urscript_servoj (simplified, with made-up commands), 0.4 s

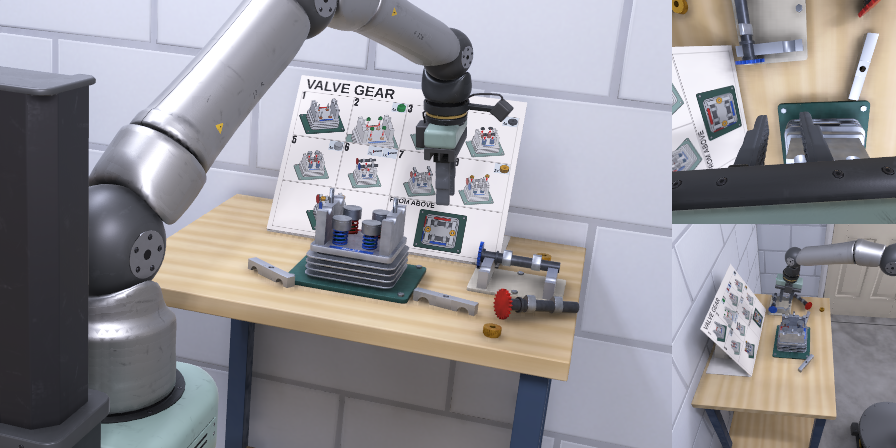R joints 16 46 -8 64 5 61 67, 686 -240 150, 15 -7 -99, -99 0 -15, 32. Torso joints 518. Camera -808 -461 545, 92 24 -29, 28 -96 8
servoj([0.2823, 0.8069, -0.1316, 1.1096, 0.0949, 1.0603, 1.1709])
rq_move(182)
set_torso([0.518])

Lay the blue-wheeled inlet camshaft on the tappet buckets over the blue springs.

servoj([0.3852, 1.0128, -0.1229, 0.8451, 0.1221, 1.0204, 1.0961])
